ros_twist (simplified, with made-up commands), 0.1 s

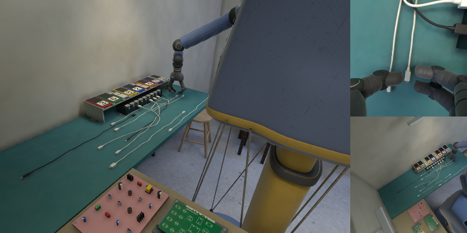R 657 -579 34, 0 1 -100, 100 -3 0, 18, tips 0 -21 159, 15 20 160, -15 20 160. Base. Camera -7 686 629, 40 -77 -49, -87 -49 5

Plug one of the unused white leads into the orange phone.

twist: {linear: {x: 0.000, y: -0.008, z: -0.047}, angular: {x: 0.01, y: 0.01, z: 0.07}}
gripper: {position: 0.018}
thumb: {thumb_x: 0.000, thumb_y: 0.000, thumb_z: 0.000}
index: {index_x: 0.000, index_y: 0.000, index_z: 0.000}
middle: {middle_x: 0.000, middle_y: 0.000, middle_z: 0.000}
cmd_vel: {linear: {x: 0.000, y: 0.000}, angular: {z: 0.00}}
